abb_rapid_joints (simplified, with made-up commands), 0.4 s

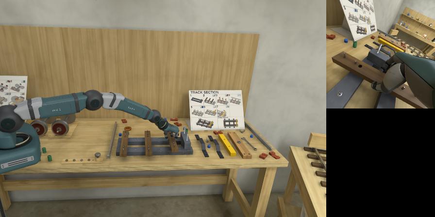R joints 6 78 41 18 28, 867 -59 70, 18 27 -95, 88 -48 3, 20, tips 15 22 124, 15 70 125, 7 45 63. Torso joints 703. Base. Camera 57 -1064 781, 55 75 -37, 82 -58 4
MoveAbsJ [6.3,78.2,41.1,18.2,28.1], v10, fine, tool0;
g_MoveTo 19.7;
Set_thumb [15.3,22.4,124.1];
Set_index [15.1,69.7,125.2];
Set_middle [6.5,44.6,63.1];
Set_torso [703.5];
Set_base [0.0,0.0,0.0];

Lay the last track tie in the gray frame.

MoveAbsJ [6.3,79.1,39.3,20.1,30.7], v20, fine, tool0;
g_MoveTo 4.8;
Set_thumb [16.2,38.4,120.2];
Set_index [17.3,53.9,120.8];
Set_middle [6.6,44.7,63.0];
